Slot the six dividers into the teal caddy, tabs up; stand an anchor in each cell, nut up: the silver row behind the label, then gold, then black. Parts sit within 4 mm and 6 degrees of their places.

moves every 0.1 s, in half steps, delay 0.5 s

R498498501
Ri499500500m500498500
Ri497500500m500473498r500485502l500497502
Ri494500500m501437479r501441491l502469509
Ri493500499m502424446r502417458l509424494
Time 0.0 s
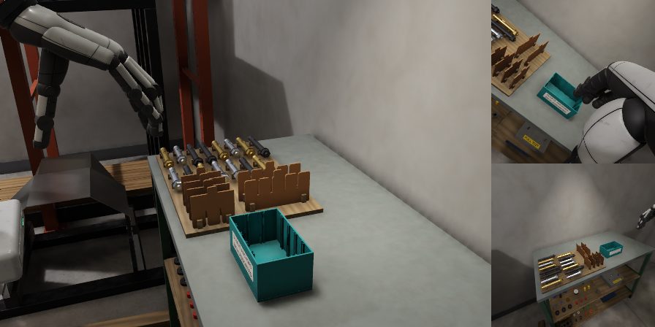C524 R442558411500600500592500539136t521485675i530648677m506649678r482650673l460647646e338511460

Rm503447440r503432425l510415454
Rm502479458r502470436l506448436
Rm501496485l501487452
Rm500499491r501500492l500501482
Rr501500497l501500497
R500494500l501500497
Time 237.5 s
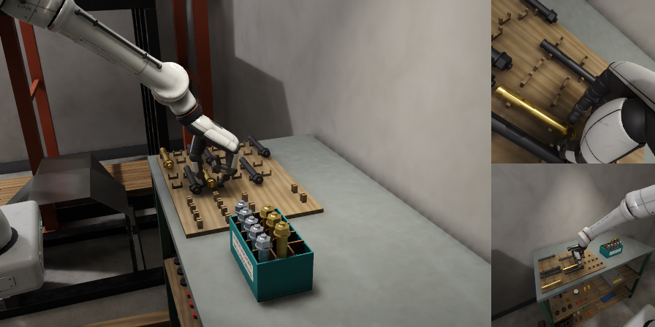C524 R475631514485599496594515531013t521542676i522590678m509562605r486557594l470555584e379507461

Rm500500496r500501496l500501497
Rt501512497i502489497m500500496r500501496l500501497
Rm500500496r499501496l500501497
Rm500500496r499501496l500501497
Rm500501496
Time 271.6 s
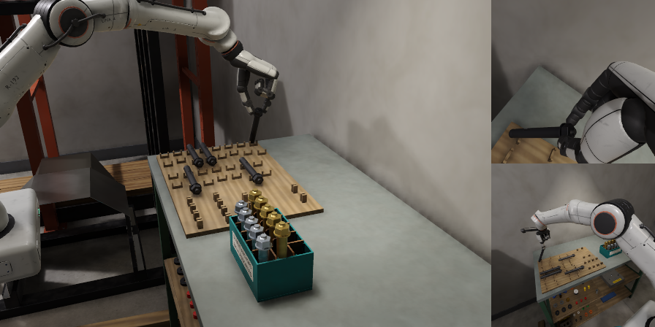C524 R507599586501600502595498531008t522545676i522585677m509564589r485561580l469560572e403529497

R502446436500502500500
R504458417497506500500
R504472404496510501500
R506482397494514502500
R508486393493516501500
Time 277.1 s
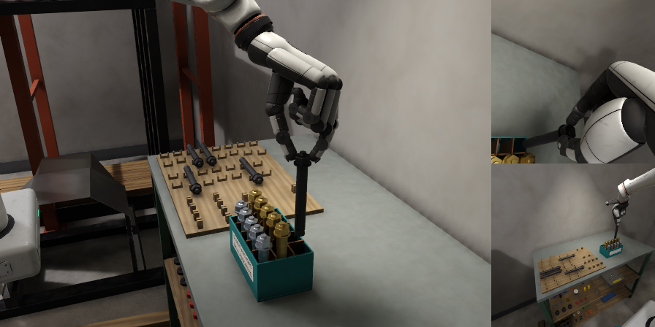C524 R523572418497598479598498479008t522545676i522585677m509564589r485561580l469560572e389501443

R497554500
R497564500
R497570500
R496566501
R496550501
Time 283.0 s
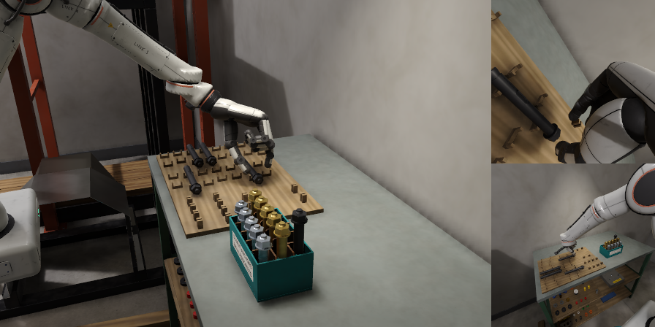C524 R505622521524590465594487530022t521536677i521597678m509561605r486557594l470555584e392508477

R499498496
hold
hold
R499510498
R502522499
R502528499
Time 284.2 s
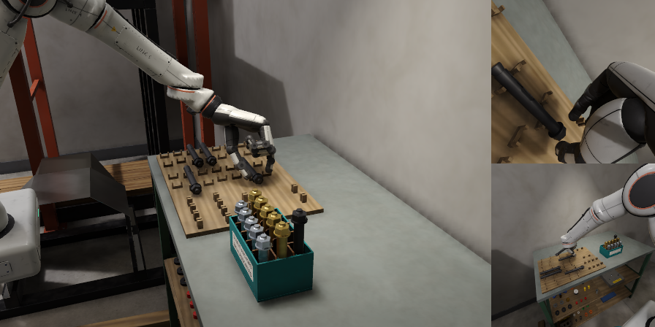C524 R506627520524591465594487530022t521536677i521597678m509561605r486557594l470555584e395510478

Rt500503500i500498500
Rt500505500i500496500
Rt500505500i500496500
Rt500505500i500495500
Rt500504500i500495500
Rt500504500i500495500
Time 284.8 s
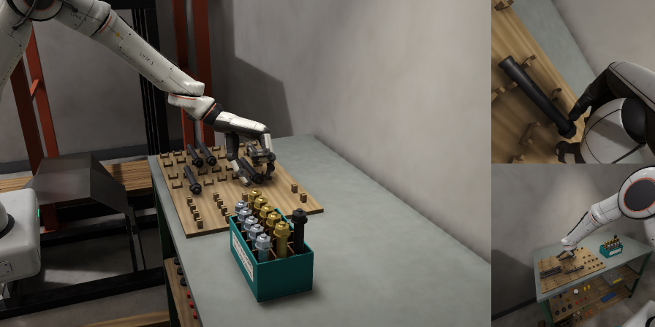C524 R506631520523591465594488531021t521537677i521597678m509561605r486557594l470555584e396511479

Rt500504500i500495500
Rt500499500i500495500
Rt500502499i500497499
Rt501508498i501493498m500500498r500500498l500501498
Rt502515496i502489496m500500495r500500496l501500496
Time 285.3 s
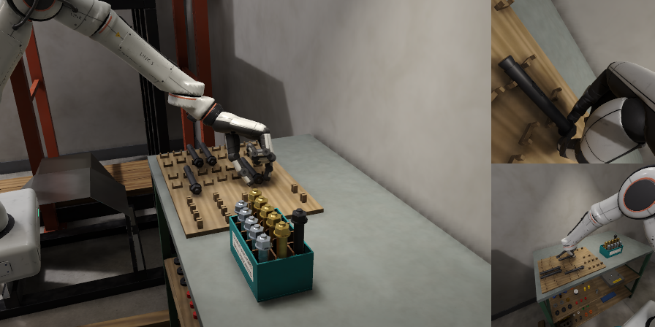C524 R506631520523591465594488531010t521544677i522590678m509561605r486557594l470555584e396511479

Rt501516496i502487496r500500496l501501496
Ri502486496m500500495r500500496l501501496
Rt501515496m500500496r500500496l501501496
Rm500500496r500501496
Rm500500496r500501496l500501497
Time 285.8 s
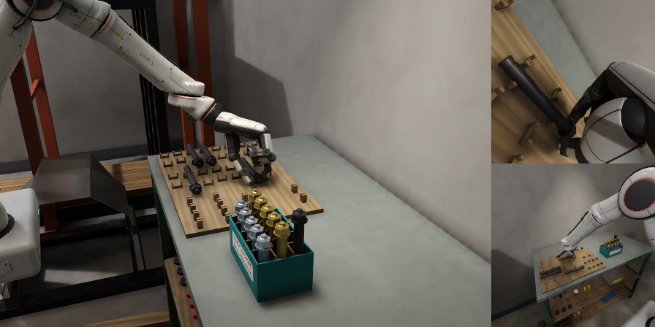C524 R506631520523591465594488531007t521546676i522587678m509562603r486557592l470556582e396511479

Rm500500496r500501496l500501497
R499496498m500500496r500501496l500501497
R500484497505500503500m500500496r499501496l500501497
R500468497513500507500
R502452496520498512500m500501497r499502498l500501499
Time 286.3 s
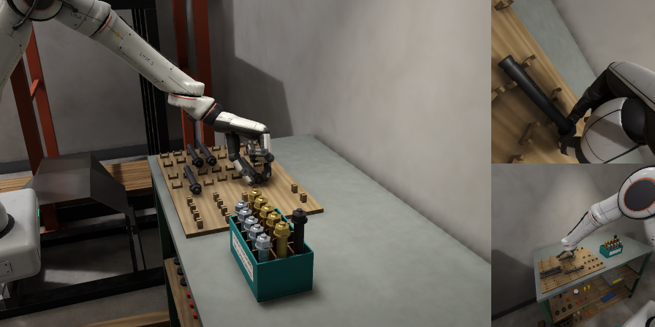C524 R506631520523591465594488531007t521546676i522587678m509562596r486558585l470557576e396511479

R502446496525498515500
R503444500525498515500
R501448504524498514500
R499448508524498514500
R497442518524500514500
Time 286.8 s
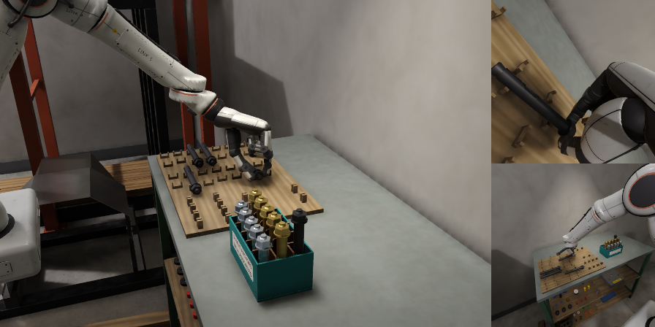C524 R506625520519594473595490530007t521547676i522587678m509562590r486559580l469559572e394508475

R493438529523500512500
R487438544516498510500
R480444555
R478454565
R476466566
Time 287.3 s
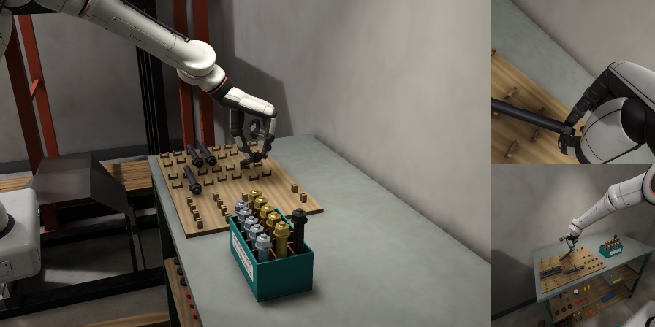C524 R505612524506600495595496530007t521547676i522587678m509563589r485560580l469559572e390504467

R480470555
R485468538
R493454516
R499442496
R502438470
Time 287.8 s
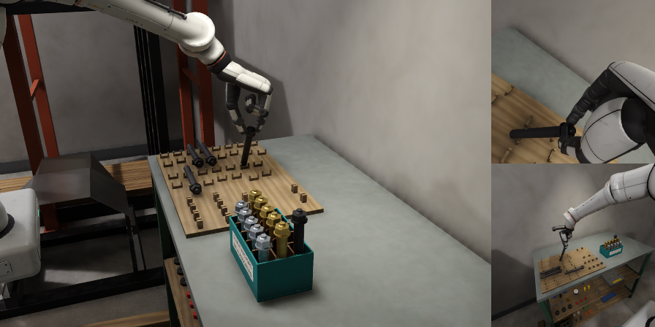C524 R500599540501600502595498531007t521547676i522587678m509563589r485560580l469559572e387503469

R504442448500502500500
R510452427497508500500
R515462413494514499500
R518474405493520501500t503514496m500501500r500501499
R522478400490524500500
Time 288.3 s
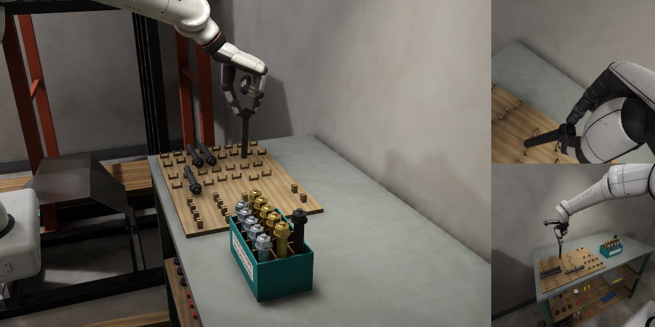C524 R498587543502600502595498531007t521547676i522587678m509563589r485560580l469559572e385502469

R522482400487524500500
R522480400487524500500
R524480396487526500500
R522480397486524499500
R522482397484524500500
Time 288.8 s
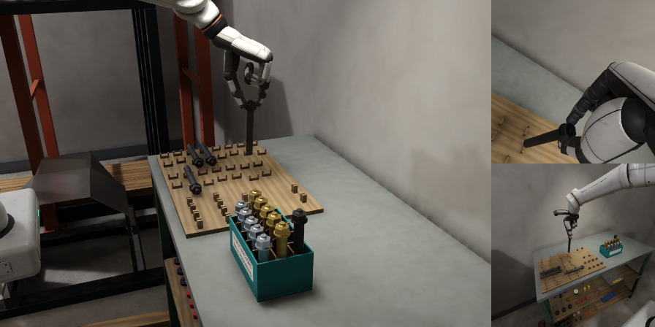C524 R503578519502600497599499516007t522547676i522587678m509564589r486560580l469559572e380499462

R522482400487524500500
R523484399489522499500
R521488396489518499500
R520492394492510499500
R517494394494506499500
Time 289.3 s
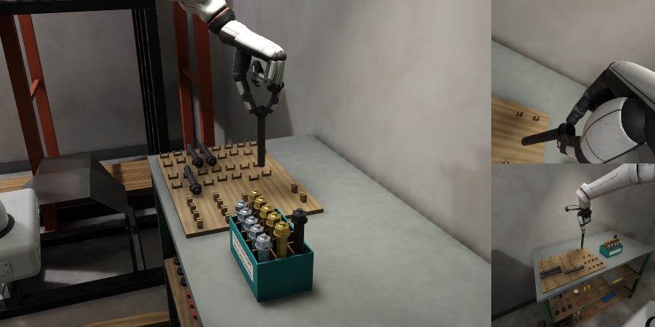C524 R509574491500599486600499493007t523547676i522587678m509564589r486561580l469559572e380498458

R515496392
R515498395
R515500398t500514496
R513498402
R511498419
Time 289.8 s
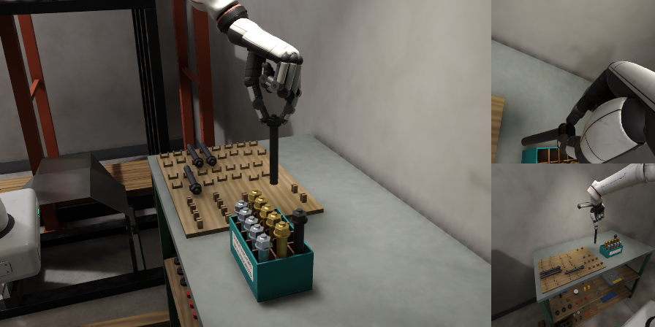C524 R514571462498598480598498480007t523547676i522587678m509564589r486561580l469559572e382498453

R510496436
R505496455
R500496469
R499496486
hold
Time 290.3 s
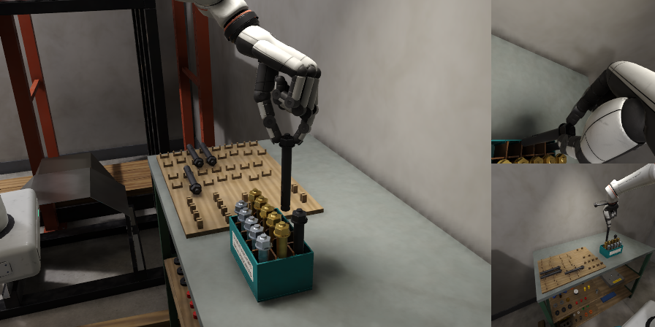C524 R519572435497598480598499480007t522547676i522587678m509564589r486561580l469559572e384499447

hold
hold
R497496500
hold
R496496501
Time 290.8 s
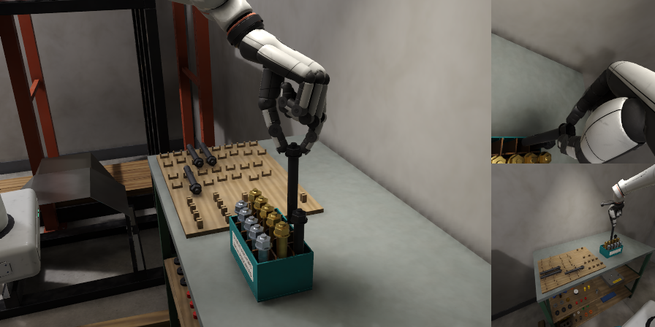C524 R520572428498598479598498479007t522547676i522587678m509564589r486561580l469559572e385499446

hold
hold
hold
hold
hold
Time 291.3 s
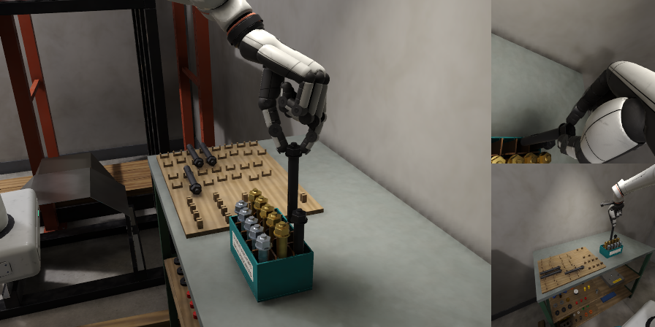C524 R520572428498598479598498479007t522547676i522587678m509564589r486561580l469559572e385499446

hold
hold
hold
hold
R496500498497500500500
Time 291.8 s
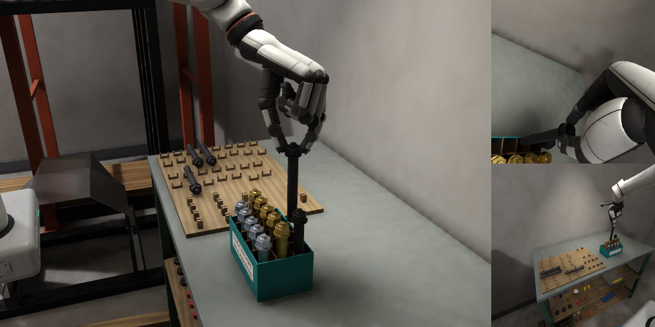C524 R520572428498598479598498479007t522547676i522587678m509564589r486561580l469559572e385499446

R495502494493500501500
R497504493493500501500
R497506493493500501500
R496520495494500499500
R497536500
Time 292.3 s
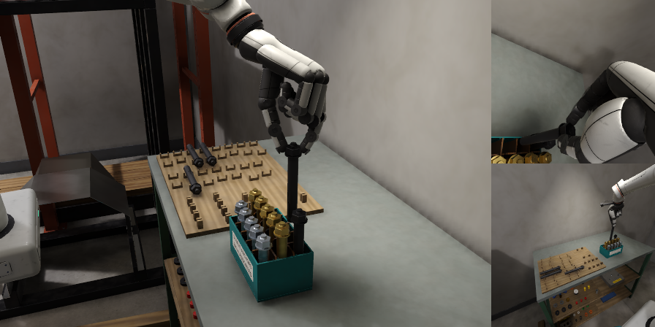C524 R519572428498598478598498479007t522547676i522587678m509564589r486561580l469559572e385499446

R497554500
R497566500
R497570500
R496566501
R496548501
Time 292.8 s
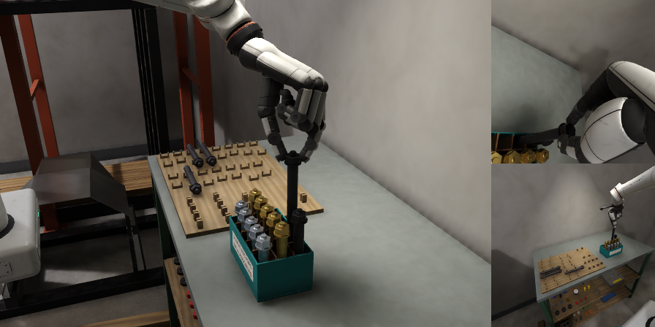C524 R519578426497596473598497479007t522547676i522587678m509564589r486561580l469559572e386499446

R497530500
R497516500
R497512500
R498506501
hold
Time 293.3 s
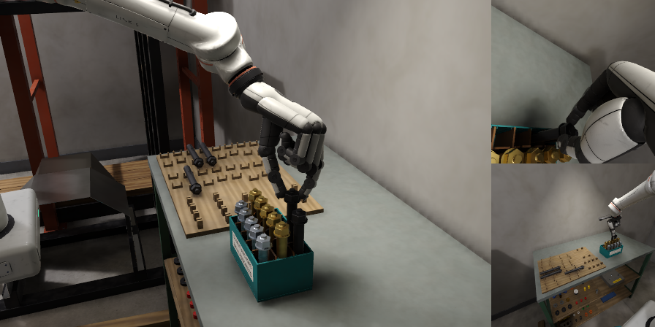C524 R519596426497596473598497479007t522547676i522587678m509564589r486561580l469559572e390501446

hold
hold
Rt500507498i501493498
R497500500t501500500i500499500
Rt500499500i500501500
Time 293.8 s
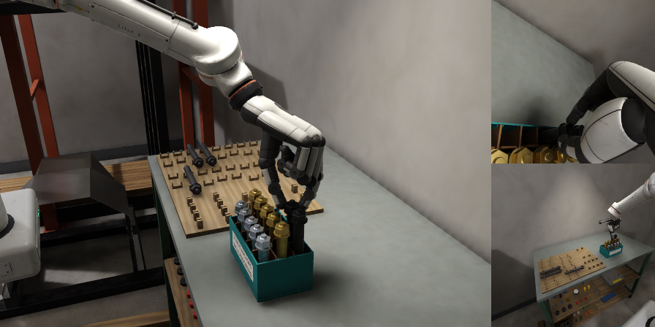C524 R520599426498596473598497480007t522547676i522587678m509564589r486561580l469559572e391502446

Rt500498500i500502500
Rt500498500i500502500
Rt500498500i499502500
R497498500t500492500i499507500m500497504r500500504l501498504
Rm500499505r500498505l500498504
Rm500499511r500497510l501497508
Rm499501507l500499505
Rm499500504r500500505l500500504
Rm500500503r500500503l501500502
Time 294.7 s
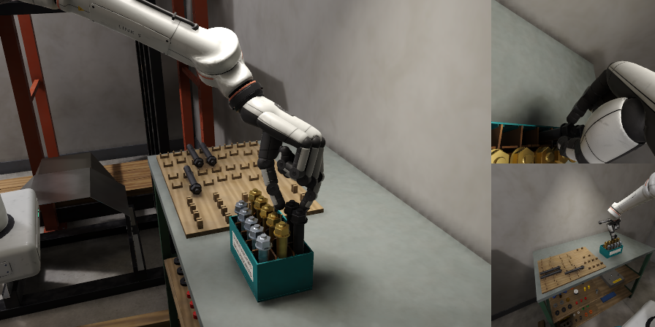C524 R519600426498596473598497480013t521543677i522590678m509564589r486561580l469559572e391502446

Rm500500503r500500503l501500502
Rm500500503l501500502
Rm500500503r500500502l500500502
Rm500500503
Rm500500503l500499501
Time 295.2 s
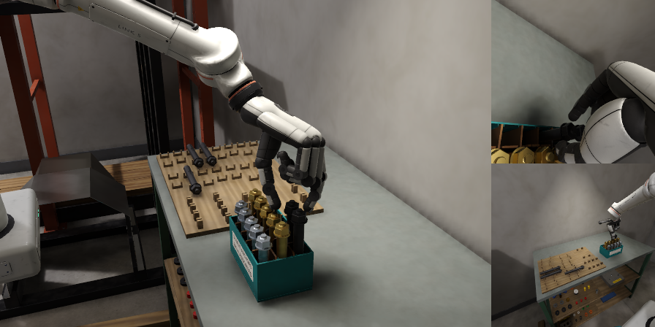C524 R519600426498596473598497480022t521536676i521597678m509562600r486558591l469556581e391502446

R497488500
R497472500
R495456504
R492448512l501500500
R484454531502498499500
R473474553504494499500
R461490573504490499500
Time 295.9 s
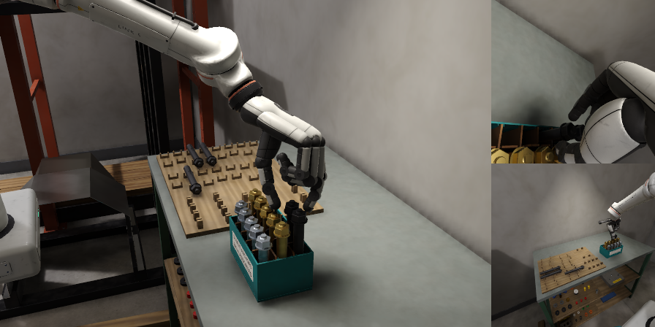C524 R519598426498596473598497480022t521536677i521597678m509561605r486557594l469555584e390501446

R453496592506488498500
R448498604507488497500
R445502609509486495500
R445508607509486495500
R445516607510486497500
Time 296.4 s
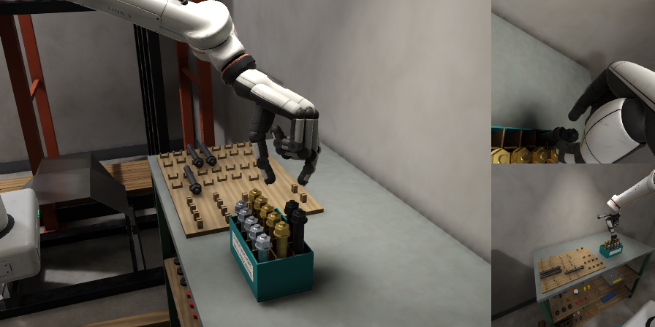C524 R515589435499597475598496483022t521536677i521597678m509561605r486557594l470555584e382498448

R445524607509486498500
R447530603509486498500
R448534604510486497500
R446536605510484497500
R448536604510484497500
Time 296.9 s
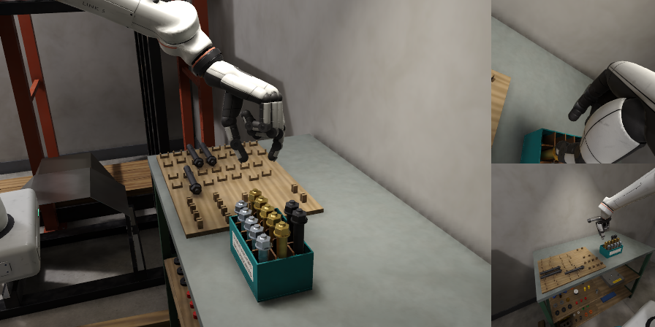C524 R502590464508598481599491495022t521536677i521597678m509561605r486557594l470555584e368494451

R447536603510486497500
R445536604509486498500
R448534604509486498500
R449536603510486497500
R447536603510484497500
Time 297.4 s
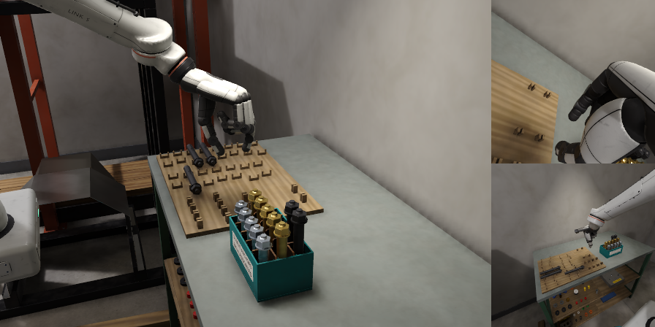C524 R488598494514598489599487508022t521536677i521597678m509561605r486558594l470555584e364494452

R447536603510484497500
R448536601509486498500
R455536591509486498500
R466534569509490498500
R475534546507492499500
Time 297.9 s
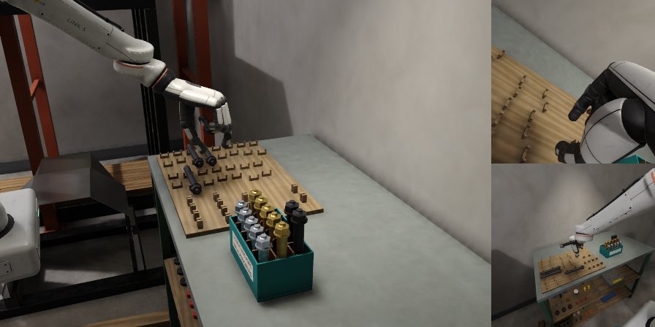C524 R474608523519598498596482520022t521536677i521597678m509561605r486558594l470555584e366495458

R490530519
R497520503
R500508497
R500500497
hold
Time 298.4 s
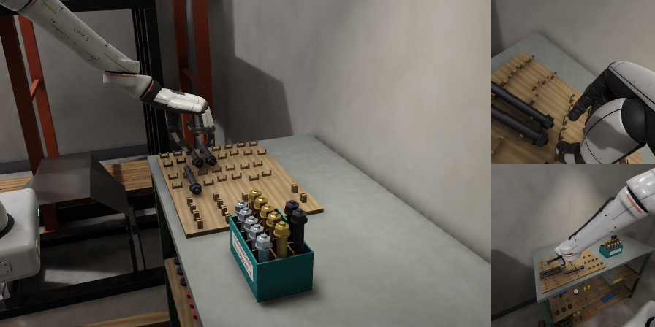C524 R463618548522597506593478529022t521536677i521597678m509561605r486557594l470555584e370497468

hold
hold
hold
R502498496
hold
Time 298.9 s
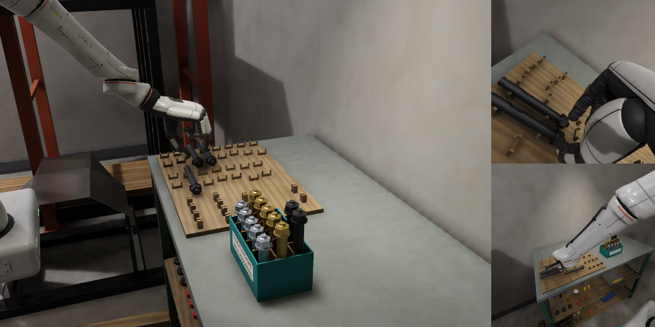C524 R462622549522597507593477530022t521536677i521597678m509561605r486557594l470555584e371498470

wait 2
R499504496i500498500
R499510496t500505499i500494499m500500499r500500499l500500499
R500514497t500502500i500497500m500501500r500499500l500500501
R500514500499500498500t500502500i500497499l501500500
R499512498t500507499i501492498m500500497r500500497l500501498
R499512498t500500501i500499500m499500500r500501500l500501500
R500516497t500504499i500495499m500500499r500501499l500500499
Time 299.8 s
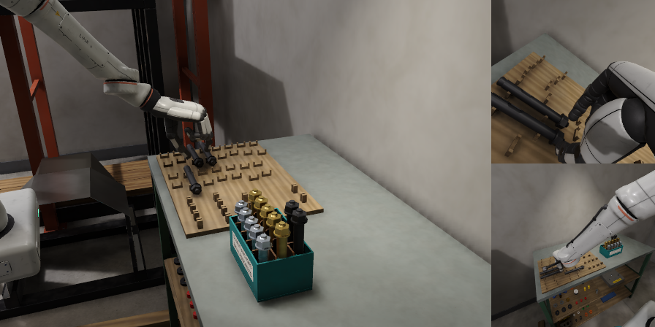C524 R462622549521597507593477530021t521536676i521596678m509561605r486557594l470555584e372498470

R500518497t500497501i499504501m500500502r500500502l500499502
R499514496m500500502
R497512497t500500501i500501501
R502508499t500505500i500497501
Rt500506500
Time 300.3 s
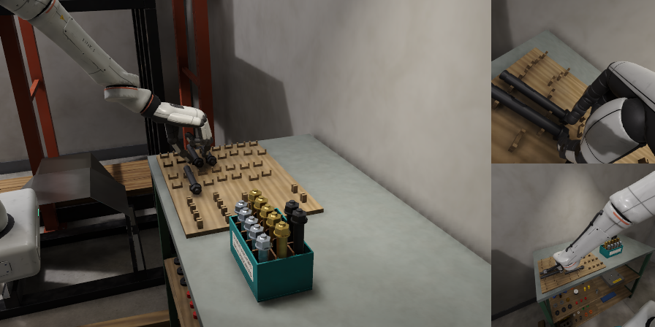C524 R462627549522597507592477530013t521541676i522590677m509562604r486557593l470556584e374500473

R504498499t500504499i500499499r500500499l501500499
Rt500507498i500495498m500500497r500500497l501501498
Rt501513496i501490496m500499495r500500496l501501496
R502498499t501515496i502489497m500499495r500500496
Ri502489497m500500495r500500496l501501496
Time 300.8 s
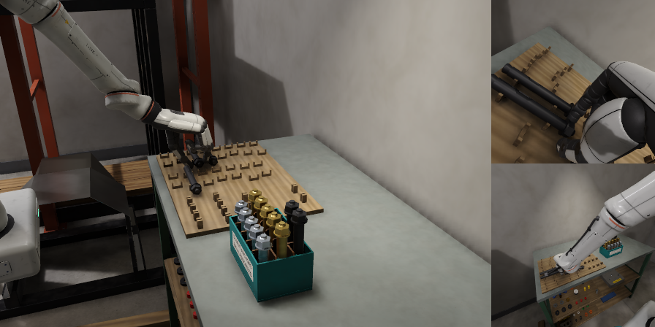C524 R463630549522597507592477530010t522544677i522588678m509562606r486557594l469555585e375501475

Rm500500495r500500496l501501496
Rm500500496r500500496
Rm500500496r500501496l500501497
R499496498m500500496r500501496l500501497
R502484499501500504500m500500496r499501496l500501497
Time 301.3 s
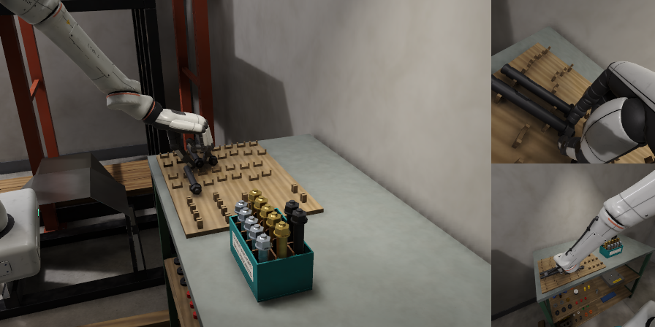C524 R463630549522597507592477530006t521546676i522586677m509561601r486557590l470556581e376501475

R503470500502500509500m500500496r499501497l500501497
R503460500503500510500
R501454502503500513500t502514496m500502498r500502498l500501498
R501450504504498515500
R502450509504498515500
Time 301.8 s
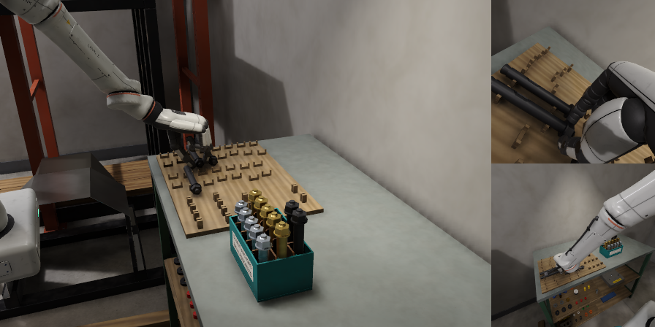C524 R463630549522597507593477530007t521546676i523586677m509562594r486558583l470558575e375500474

R500452513503500513500m500501499r499502499
R499454514503500513500
R495448522504498512500
R491442533503498510500
R484444547502498509500
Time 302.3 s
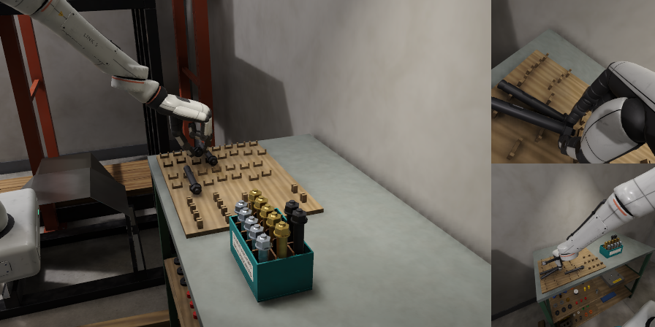C524 R463619551510599510594487530007t521547676i523586677m510563590r486560580l469559572e372498468

R480450555
R478460559
R479470560
R482470551
R486464534
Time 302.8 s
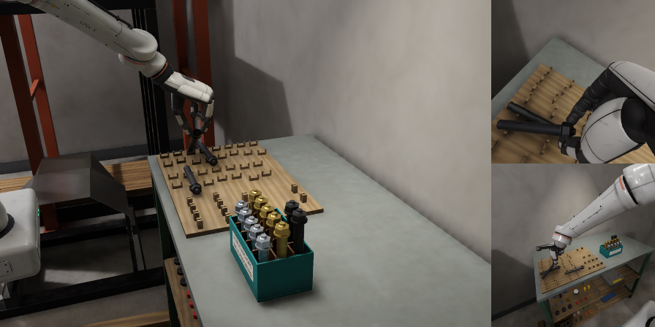C524 R461606558499599512595497531008t521547676i523586677m510564589r485561579l469560572e371497467

R494452512
R502442490
R512440470t503513496
R519444451500502500500
R530454435497506500500
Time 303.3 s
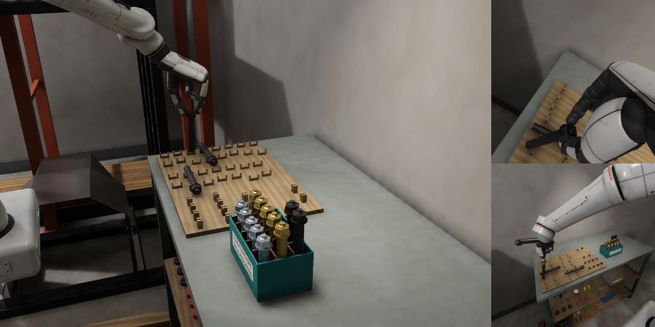C524 R456597574498599512595498531008t521547676i523587677m510564589r485561579l469560572e371499472

R539468422494510499500
R544482415493512501500
R549486414490512500500
R552486412489514499500
R552486409489514499500
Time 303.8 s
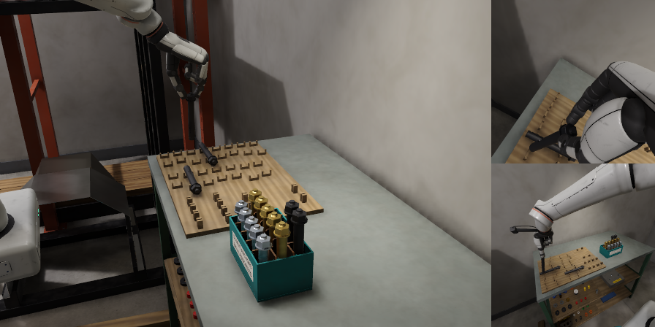C524 R459583568498599512595498530007t522547676i523587677m510564589r485561579l469560572e368496465

R551486410489514499500
R552486409489516499500
R552486409489516499500
R550488413489514499500
R553488410489514499500
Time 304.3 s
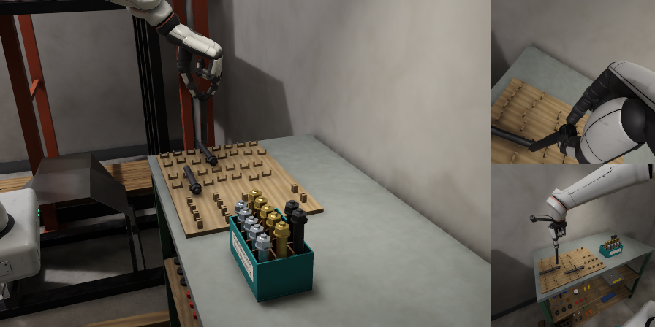C524 R472579544499600505598500519007t523547676i523587678m510564589r485561579l469560572e367495460

R552488412490514498500
R551488410490516498500
R551486410487516497500
R552488409487516497500
R552488412487514497500
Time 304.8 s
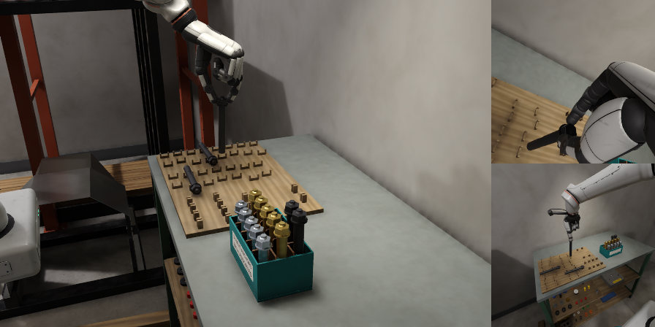C524 R486576519499600496600501505007t523547676i523587678m510564589r485561579l469560572e370495458

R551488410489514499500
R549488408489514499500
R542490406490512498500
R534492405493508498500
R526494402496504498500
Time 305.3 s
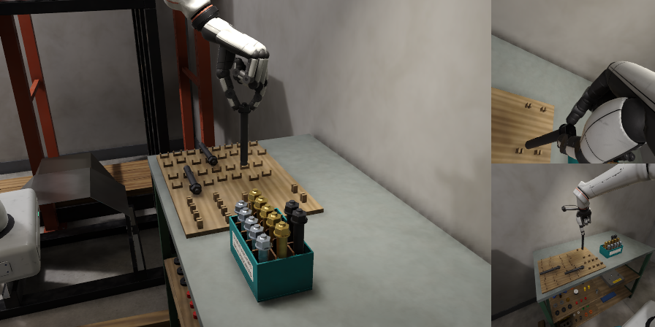C524 R501573494499599487600500490007t523547676i523587678m510564589r485561579l469560572e376497457

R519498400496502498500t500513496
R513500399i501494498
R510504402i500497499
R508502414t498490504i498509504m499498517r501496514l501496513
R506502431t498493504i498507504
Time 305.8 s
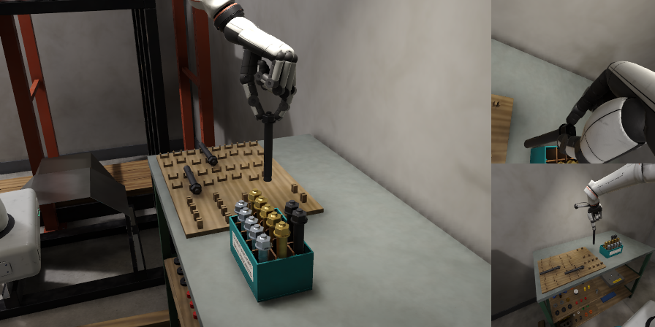C524 R513571468497598481598499480006t523548676i523586677m510564589r485561579l469560572e382498454

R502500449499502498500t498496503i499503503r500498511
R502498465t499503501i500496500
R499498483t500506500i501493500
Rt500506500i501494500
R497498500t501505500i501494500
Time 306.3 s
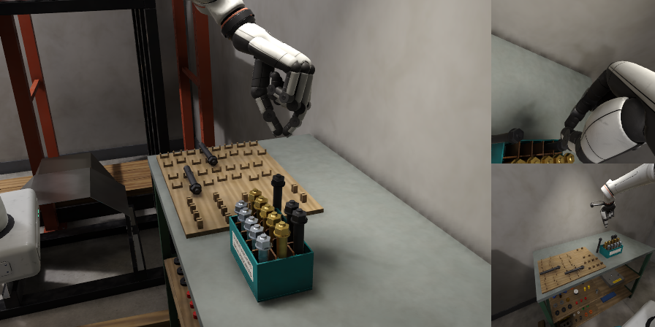C524 R516572443497598480598499480000t522553675i523582677m509562599r486558587l470556579e383498449

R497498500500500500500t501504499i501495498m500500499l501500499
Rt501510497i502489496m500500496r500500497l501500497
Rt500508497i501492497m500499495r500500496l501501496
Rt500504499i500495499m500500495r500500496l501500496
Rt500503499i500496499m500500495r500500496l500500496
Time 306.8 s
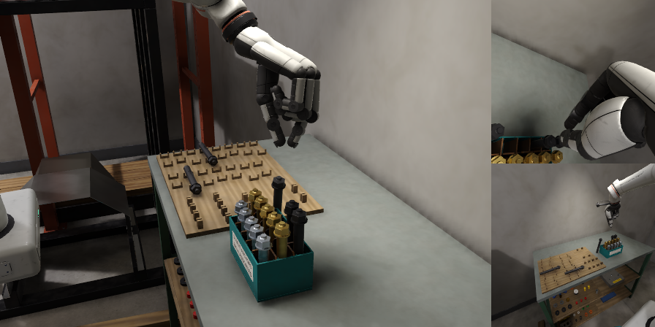C524 R517572436497598480598499479000t521557677i523577679m509562606r486557594l470556585e383498448

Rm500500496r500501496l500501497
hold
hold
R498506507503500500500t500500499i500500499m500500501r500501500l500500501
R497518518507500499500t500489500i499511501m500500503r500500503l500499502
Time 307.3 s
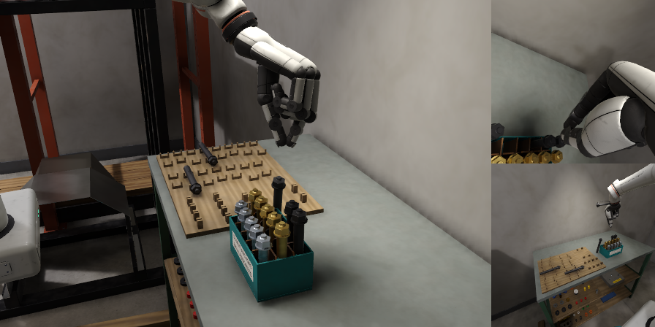C524 R517572436497598480598499479000t521558677i523575679m509562600r486557589l470556580e383498448

R495538535513500500500t500480500i498522501r500498505
R492554550517500502500t500480500i498520500m500500503r500497505l500500502
R493562555520500502500m500500503r500500503l500500502
R493562555520500502500m500500503r500501502l500500502
R495550538516500500500t500499500m500500503r500501502l501500502
